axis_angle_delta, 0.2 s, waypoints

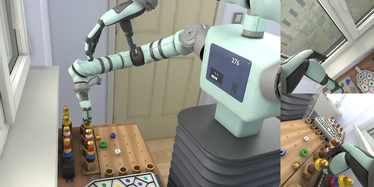R 468 -296 125, -1 -1 -100, 10 99 -1, 15, tips 13 26 104, 19 54 105, 5 53 105. L 482 82 530, 0 0 -100, -100 0 0, 81, tips 13 10 103, 18 -89 104, 3 -90 105. Base. Camera 637 590 705, -36 -82 -45, -93 37 8

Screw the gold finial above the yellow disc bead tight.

right position: -0.1 0.0 0.0; rotation: 0.01 -0.02 -1.00 26.0; gripper: 0.0; thumb: 0.2 1.5 -0.5; index: -0.1 -0.9 -0.3; middle: 0.0 -0.6 -0.3
left position: 0.0 0.0 0.0
base: 0.0 0.0 0.0
